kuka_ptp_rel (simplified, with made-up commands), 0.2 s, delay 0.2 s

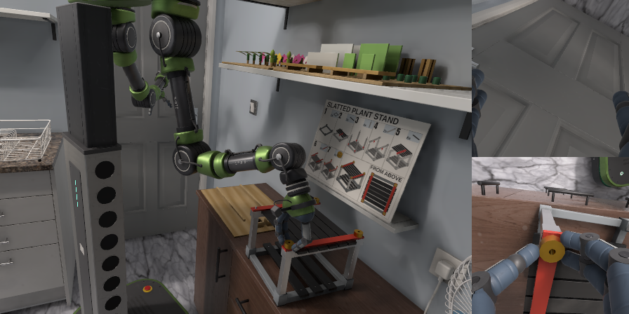R joints 78 8 104 -11 -78 -162, 162 -683 1010, 1 8 -100, 12 99 8, 21, tips 0 -20 145, 12 19 146, -12 18 146. L joints 41 37 76 -30 -114 -46, 531 685 1111, 33 34 -88, -94 6 -33, 126, tips 0 75 145, 12 -74 147, -12 -74 147. Torso joints 771. Base. Camera -440 -1066 1471, 66 68 -32, 73 -67 8

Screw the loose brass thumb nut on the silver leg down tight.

R: PTP_REL {A1 -2.01, A2 2.37, A3 -3.14, A4 -11.21, A5 -10.26, A6 22.87}
R: GRIP(1.4)
R: SET_index({index_x 0.0, index_y -1.2, index_z -0.6})
R: SET_middle({middle_x 0.0, middle_y -1.2, middle_z -0.6})
